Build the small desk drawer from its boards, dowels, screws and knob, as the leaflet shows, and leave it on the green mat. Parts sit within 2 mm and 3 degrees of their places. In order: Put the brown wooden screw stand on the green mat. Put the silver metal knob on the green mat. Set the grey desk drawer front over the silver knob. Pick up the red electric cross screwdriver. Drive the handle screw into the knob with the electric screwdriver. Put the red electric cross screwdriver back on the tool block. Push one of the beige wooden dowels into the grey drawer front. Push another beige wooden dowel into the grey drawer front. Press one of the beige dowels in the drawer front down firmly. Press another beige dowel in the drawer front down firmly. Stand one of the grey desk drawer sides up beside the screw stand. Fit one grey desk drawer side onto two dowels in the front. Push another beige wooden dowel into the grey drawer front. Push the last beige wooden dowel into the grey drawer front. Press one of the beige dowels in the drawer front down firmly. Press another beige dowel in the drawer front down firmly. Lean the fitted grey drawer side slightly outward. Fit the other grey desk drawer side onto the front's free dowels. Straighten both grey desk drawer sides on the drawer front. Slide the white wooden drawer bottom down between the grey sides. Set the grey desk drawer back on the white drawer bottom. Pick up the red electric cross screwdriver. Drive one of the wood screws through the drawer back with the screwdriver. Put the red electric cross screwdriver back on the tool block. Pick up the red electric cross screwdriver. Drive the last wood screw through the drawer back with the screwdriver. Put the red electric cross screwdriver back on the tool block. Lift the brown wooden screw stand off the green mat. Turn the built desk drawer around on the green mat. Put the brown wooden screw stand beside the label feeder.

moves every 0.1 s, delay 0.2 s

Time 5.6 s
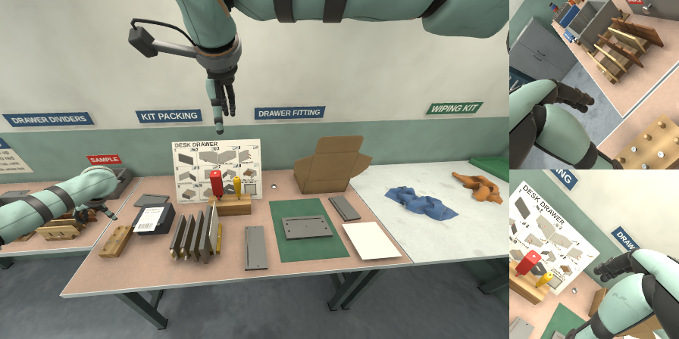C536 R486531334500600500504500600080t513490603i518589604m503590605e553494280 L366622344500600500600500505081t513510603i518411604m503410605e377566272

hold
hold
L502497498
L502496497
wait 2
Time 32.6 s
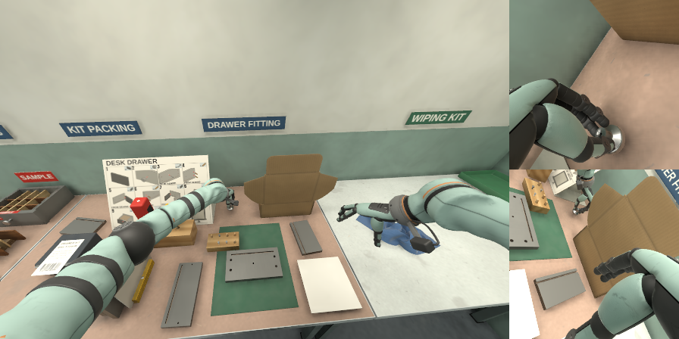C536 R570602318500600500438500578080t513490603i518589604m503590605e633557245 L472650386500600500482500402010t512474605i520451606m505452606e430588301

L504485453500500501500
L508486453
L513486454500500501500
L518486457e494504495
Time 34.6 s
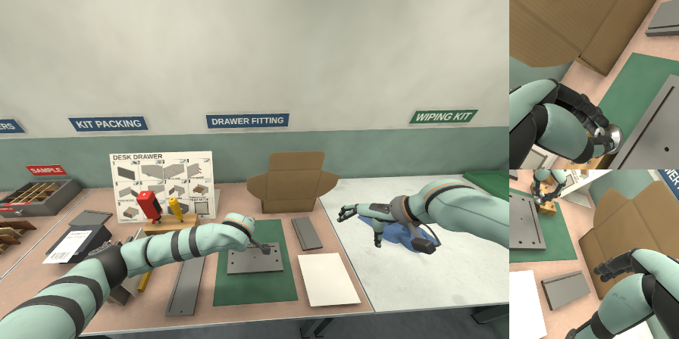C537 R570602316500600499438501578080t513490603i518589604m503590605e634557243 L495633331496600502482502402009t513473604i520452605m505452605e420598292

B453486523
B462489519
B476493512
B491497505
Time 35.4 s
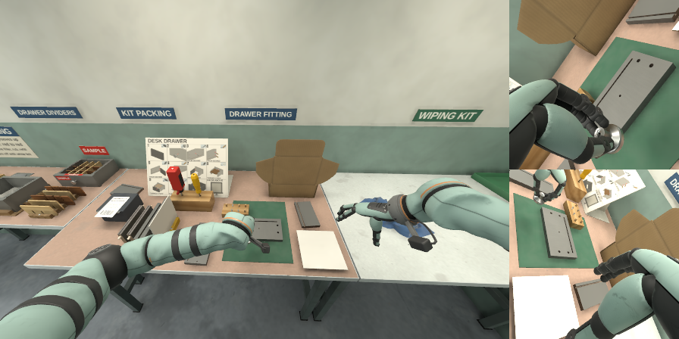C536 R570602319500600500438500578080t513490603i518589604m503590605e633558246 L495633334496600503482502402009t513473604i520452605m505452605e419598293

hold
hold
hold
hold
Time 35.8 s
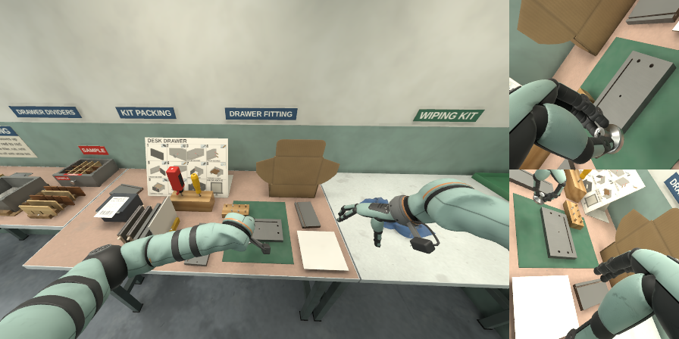C536 R570602318500600500438500578080t513490603i518589604m503590605e633557246 L495632333496600503482503402009t513473604i520452605m505452605e419598293

hold
L505508498501500499500
L511519496
L516529496502500498500
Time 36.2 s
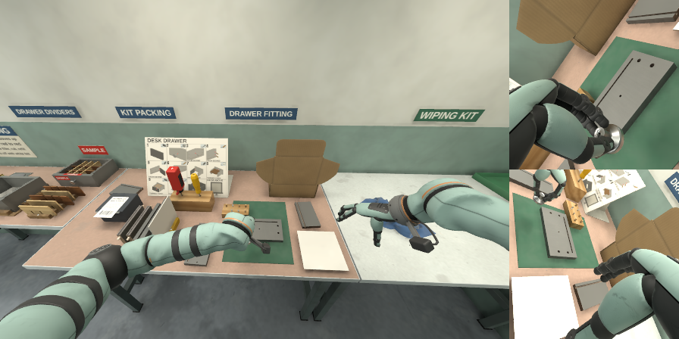C536 R570602318500600500438500578080t513490603i518589604m503590605e633558245 L495633333496600503482502402009t513473604i520452605m505452605e419598292

L519535497502500497500
L514531498502500498500
L507522499
L502514499e502502499
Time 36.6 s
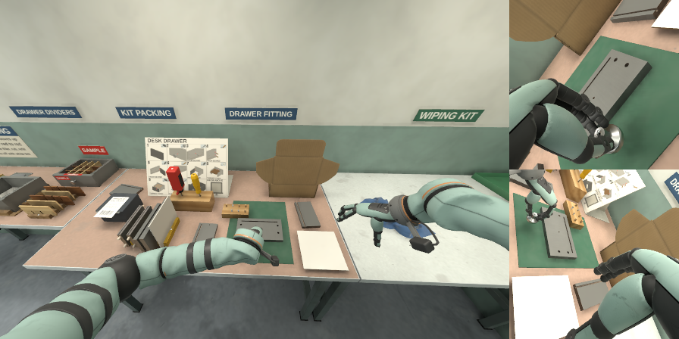C536 R570602318500600500438500578080t513490603i518589604m503590605e633558245 L503647333499600505482505402009t513473604i520452605m505452605e425604290

L500509498500500499500
L499504499
hold
hold
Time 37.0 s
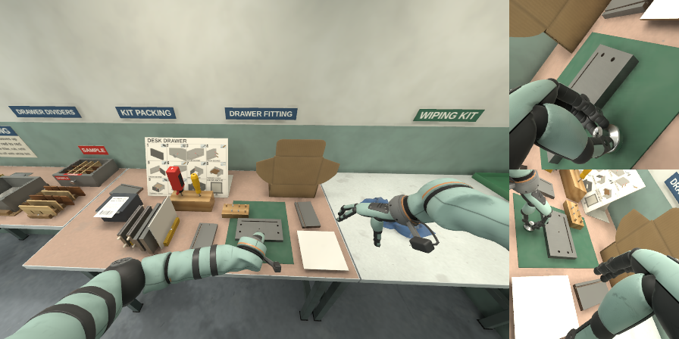C536 R570602318500600500438500578080t513490603i518589604m503590605e633558245 L504653333500600506482506402008t512473604i520452605m505451605e427606289

hold
Rt500497499i500504498m500501499
Rt500490495i500511494m500507496
Rt500484490i500517489m500515491
Rt499484488i500518487m500515490
Rt499489490i500515488m500514489
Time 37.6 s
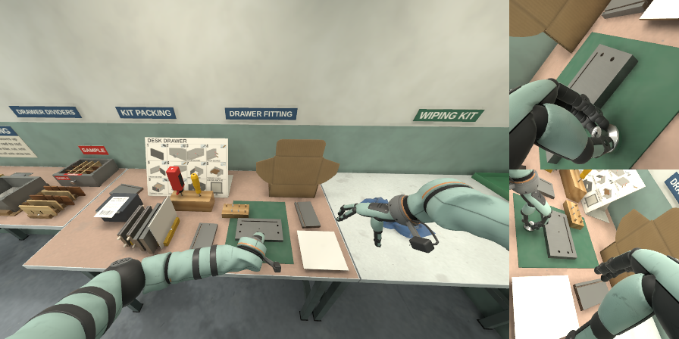C536 R570602318500600500438500578080t513486602i518591603m503592604e633558246 L504653333500600506482506402008t512473604i520453605m505451605e427606289

hold
Rt501497497i500503496
Ri500500499m500502499
L499499499
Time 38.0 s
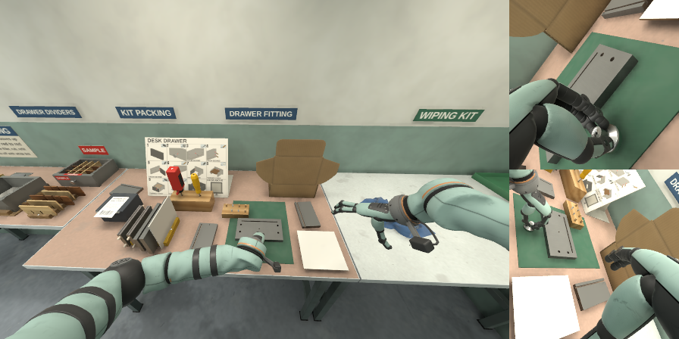C536 R570602318500600500438500578080t512470590i518610590m503609592e633558246 L504653333500600506482506402008t512473604i520453605m505451605e427606289

hold
hold
L499499499
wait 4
R498500500t500500501i500499501m500499501 Lt499496499
R492505504500503500500t500504504i500497503m500497503 Lt500498500i500501500m500502500
R484511510500507500500t500507505i500495503m500496501 L499500499t500501500i500499500m500499500
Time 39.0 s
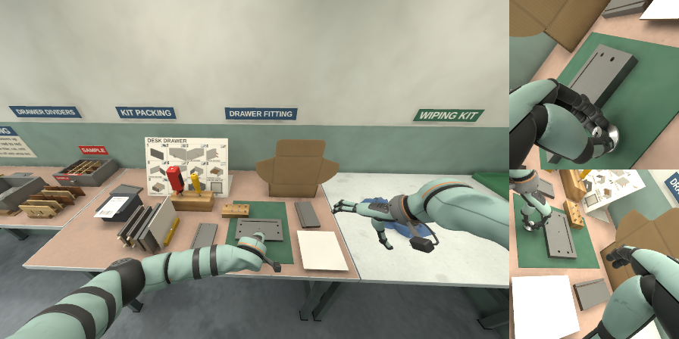C536 R570602318500600500438500578080t513469589i518610589m503611591e633558245 L504653333500600506482506402008t512473604i520453605m505451605e427606289

R476518517500510500500t500501501i500499501m500498502
R471524522500512500500t500503503i500498502m500498501 L498499499t500502500i500498500m500498500
R468526523501513500500t500513508i500490506m500494503 L496489499500501500500t500502500i500497500m500498500
R468526523501513500500t500501501i500499501m500500501 L491478498500503500500t500503500i500496500m500497500
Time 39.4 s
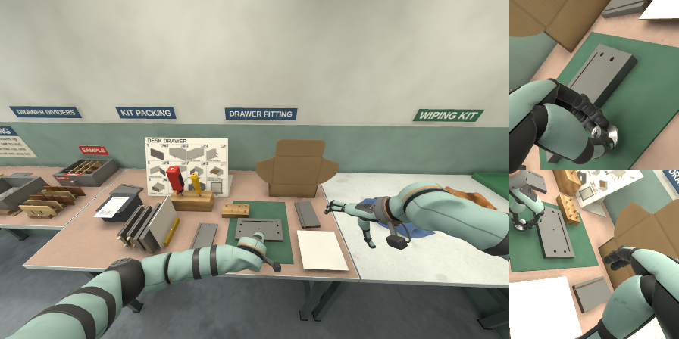C536 R564608323500600499445500584080t513473593i518606592m503608593e630566253 L504653333500600506482506402011t512474604i520452605m505450605e427606289

R468526522501513499500t500509504i500493503m500496502 L478473497500507500500t500508500i500490500m500491500
R468525522501513499500t500494496i500504498m500501500 L464474496499512500500t500506500
R467525523501513500500 L456476495498514500500i500493501e448470498
R468527523501514500500 L454477495498515500500m500497500
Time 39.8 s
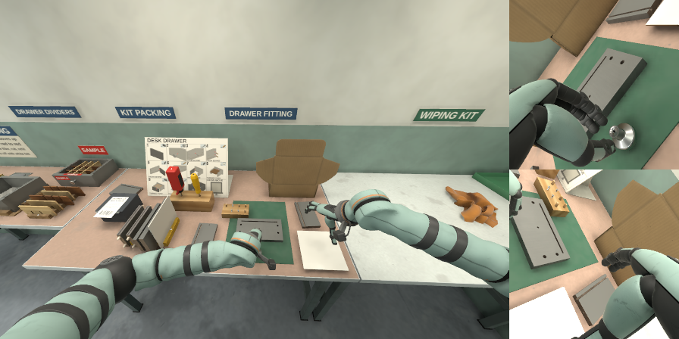C536 R551620333500600499463501593080t513479597i518602595m503605595e619581268 L499646332500600506477506403019t512478604i520447605m505446605e420603289

R469527523501514500500 L454478495499515500500
R469527522501513500500 L455478495499515501500
R469526522501513500500 L455478495498515501500
R471526522501513500500 L455477495498515500500
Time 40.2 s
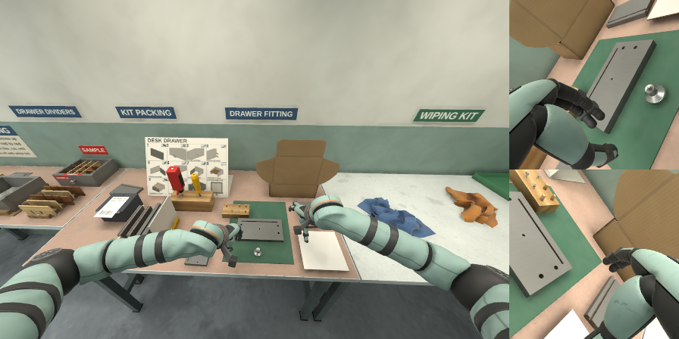C536 R538632344500600499483501598080t513474594i518605594m503605595e603593279 L481636330501600504456504410030t512482604i520440606m505439605e398590286

R476521518501510500500 L455478495498515500500
R483515512501507500500 L456479495498515501500
R492507506501504500500 L465481496499512500500
L476486497499508500500
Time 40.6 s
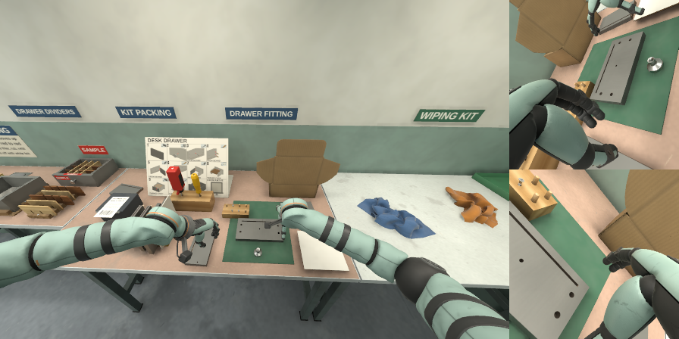C536 R525643354500600499501501600080t513474594i518605594m503605595e585599285 L461628328501600502437502423030t512482604i520440606m505439605e381572276

L488492499499505500500
L497496500
hold
hold
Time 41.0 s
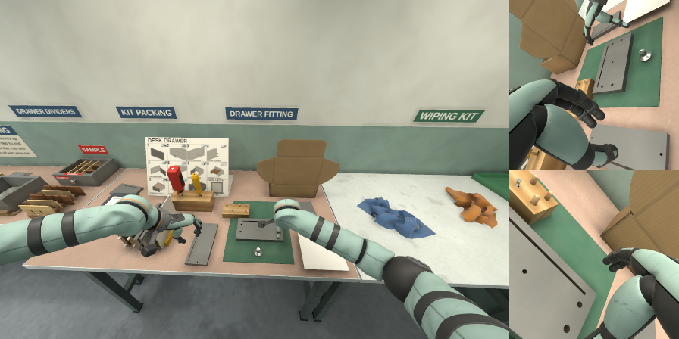C536 R523645356500600500504500600080t513474594i518605594m503605595e582600286 L450622327501600500426501432030t512482604i520440606m505439605e375561269

hold
hold
hold
L502498498
hold
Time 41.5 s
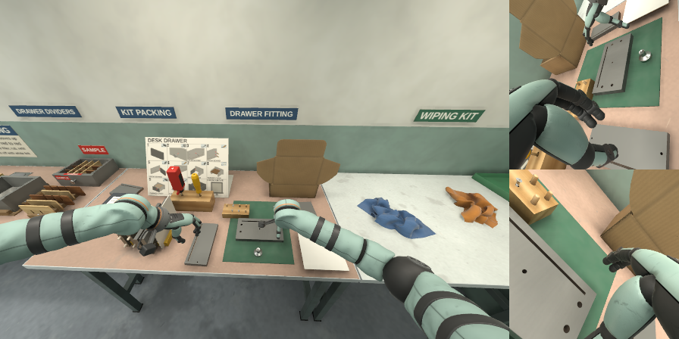C536 R523646356500600500504500600080t513474594i518605594m503605595e582600286 L449622327501600500426501432030t512482604i520440606m505439605e375561269

hold
L501499499
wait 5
R501505498
R501512498
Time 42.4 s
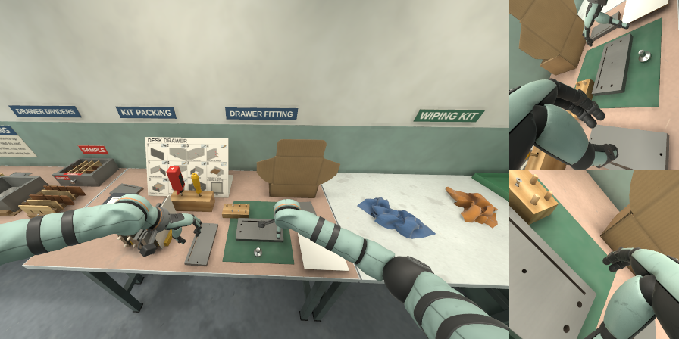C536 R523646356500600500504500600080t513474594i518605594m503605595e582600286 L450622327501600500426500432030t512482604i520440606m505439605e375561269

R501518499
R501522499
R501518499
R500510499
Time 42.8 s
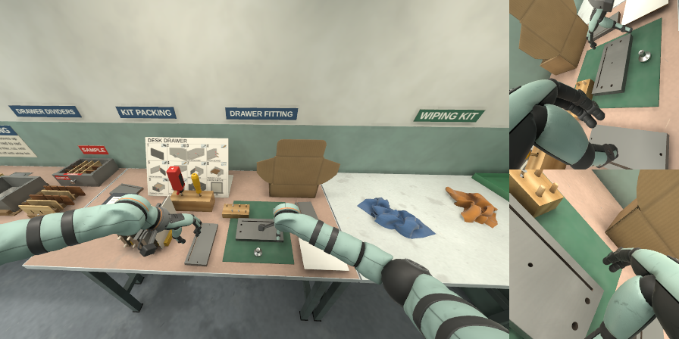C536 R523651355500600500504500600080t513474594i518605594m503605595e581602285 L450622327501600500426500432030t512482604i520440606m505439605e375561269

R500504499
hold
hold
hold
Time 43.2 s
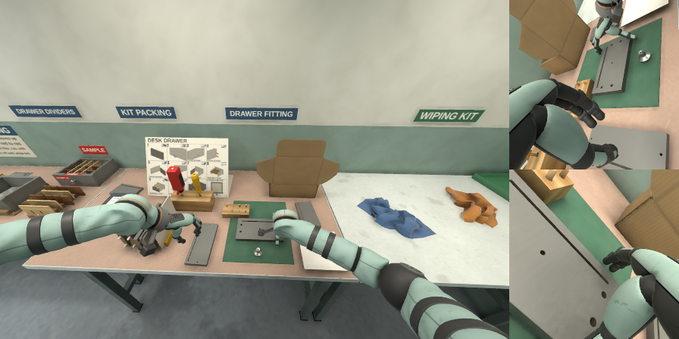C536 R523657355500600500504500600080t513474594i518605594m503605595e579604284 L450622327501600500426500432030t512482604i520440606m505439605e375561269

hold
R502498499t500502501i500497502m500498502
R503498498t500504503i500495504m500496504
Ri500495504m500496504
R502499499i500495504m500495504
Rt500502501i500493504m500494503
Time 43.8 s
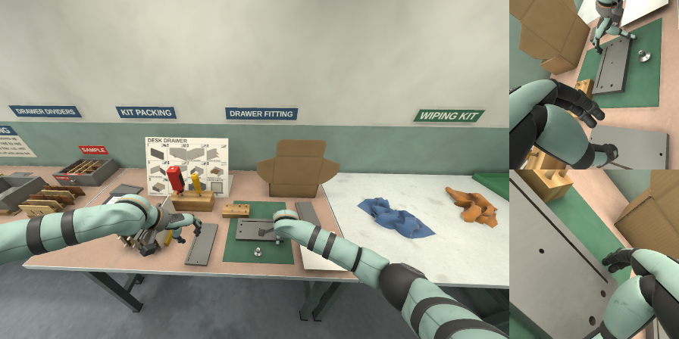C536 R523657355500600500504500600080t513475595i518603596m503604597e580604284 L450622327501600500426500432030t512482604i520440606m505439605e375561269

Rt500502501i500493504m500494503
R500498499t500502502i500493504m500494503
Rt500503502i500499500m500495503
Rt500504502m500495503
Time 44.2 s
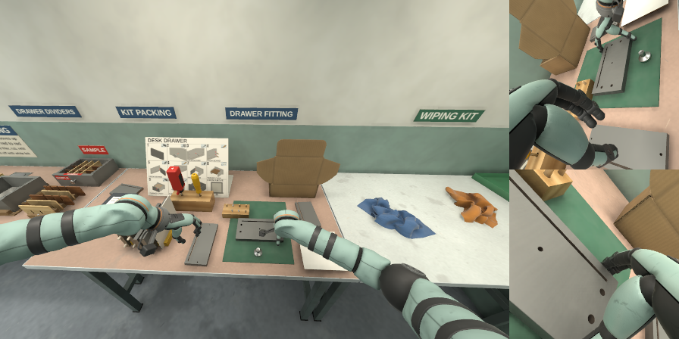C536 R524657355500600500504500600080t513479597i518596600m503597601e580604284 L450622327501600500426500432030t512482604i520440606m505439605e375561269

Rt500504502m500495502
Rt500498499m500494502
Rt500499499m500498500
Rt500509503i500495502m500495501
